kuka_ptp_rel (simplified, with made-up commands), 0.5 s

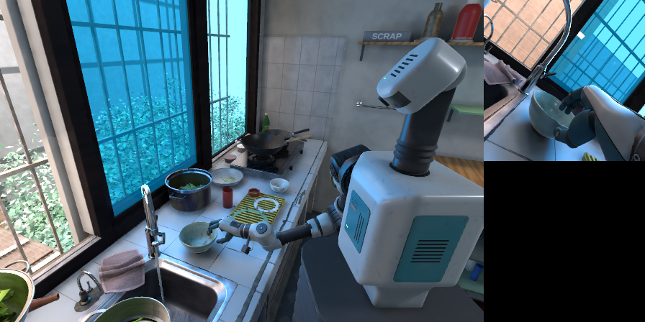R joints -23 29 93 -77 -27 112, 415 -408 93, 60 -28 -75, 68 -32 66, 34, tips 15 22 124, 23 71 125, 6 71 126, -10 40 67, -21 39 60. Torso joints 432. Base. Camera 327 447 819, -2 -91 -41, -100 2 2

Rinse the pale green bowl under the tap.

PTP_REL {A1 3.95, A2 -1.13, A3 -9.57, A4 -13.97, A5 2.31, A6 14.02}
GRIP(20.4)
SET_thumb({thumb_x 0.7, thumb_y 7.2, thumb_z -0.5})
SET_index({index_x 0.0, index_y -5.1, index_z -0.1})
SET_middle({middle_x 0.0, middle_y -5.1, middle_z -0.6})
SET_ring({ring_x 0.1, ring_y 0.4, ring_z -1.4})
SET_little({little_x 0.1, little_y 0.1, little_z -0.9})
